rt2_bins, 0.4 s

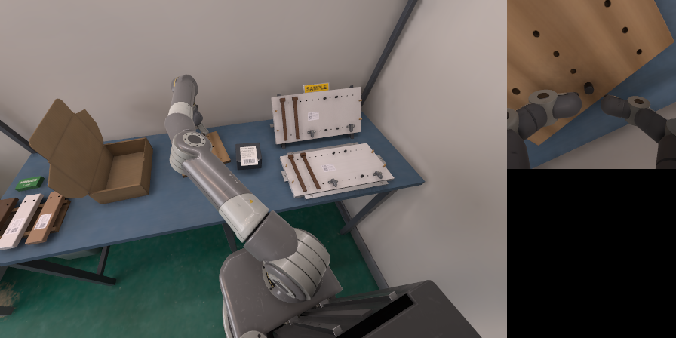R 825 125 51, 8 9 -99, 66 74 12, 19, tips 0 -23 158, 30 124 157, 0 20 160, -30 125 157. Base. Head -23 53. Camera 9 128 746, 56 -24 -79, -39 -92 0

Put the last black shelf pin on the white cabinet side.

0 128 129 125 128 128 127 223 128 128 128 128 128 128 128 128 128 128 128 128 128 128 128 128 128
